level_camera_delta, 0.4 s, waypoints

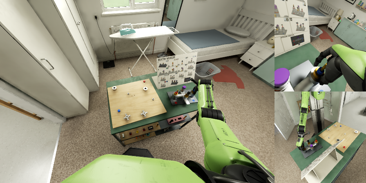R 512 649 500, -7 99 10, 82 0 57, 12, tips -3 27 125, 32 63 126, 7 45 74, -10 40 66. Base. Camera 734, 0 80 60, 100 0 0

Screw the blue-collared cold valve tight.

R500500500500500500488t508512499i495488498m500500502r500500501 B500500500
